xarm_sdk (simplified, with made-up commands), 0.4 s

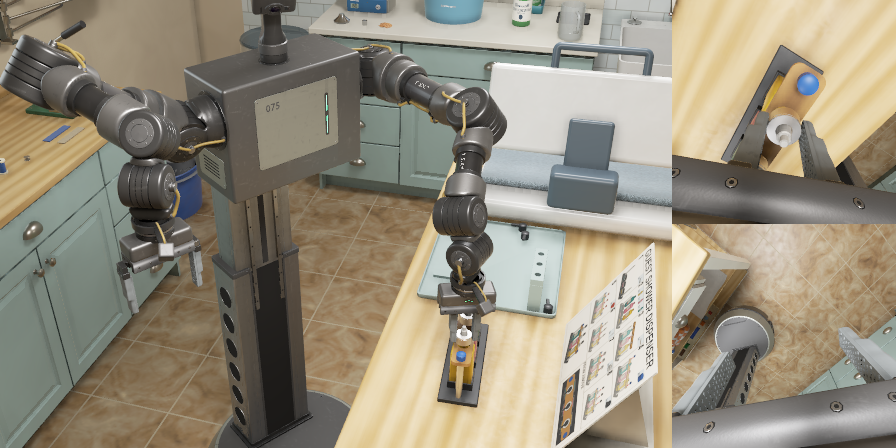R 418 -476 408, 0 0 -100, 0 -100 0, 110. L 600 76 143, 0 1 -100, -56 -83 -1, 33. Base. Camera 1488 -884 1230, -69 50 -53, 60 80 -3
right.set_servo_cartesian([417.7, -476.2, 408.4, 180.0, 0.0, 0.0])
right.set_gripper_position(850)
left.set_servo_cartesian([599.5, 75.7, 143.1, -179.7, 0.4, -33.8])
left.set_gripper_position(255)
base.move(0.0, 0.0, 0.0)

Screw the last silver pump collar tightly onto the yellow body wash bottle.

right.set_servo_cartesian([417.8, -476.3, 407.8, 180.0, 0.0, 0.0])
left.set_servo_cartesian([599.7, 75.6, 143.0, -180.1, 0.3, -87.8])
left.set_gripper_position(226)
base.move(0.0, 0.1, 0.0)
